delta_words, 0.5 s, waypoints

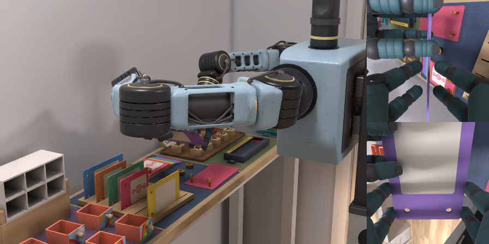R 20 476 1454, -29 75 -60, 33 67 67, 84, tips 19 -50 131, 19 50 132, -19 50 132, -19 -50 132. L -52 454 1455, 32 67 67, -28 74 -61, 13, tips 19 15 130, 19 -14 130, -19 -15 130, -19 15 130. Base. Camera 1455, 0 29 96, 100 1 0

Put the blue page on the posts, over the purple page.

R right 11 down 2 away 22 tipaway 5 cw 13 tipright 3 close 15t500513501i500478500m500478500r500521500 L left 24 up 14 near 16 tipnear 5 cw 12 tipleft 3 open 5t500503501i500497502m500497501r500503501 B500500500
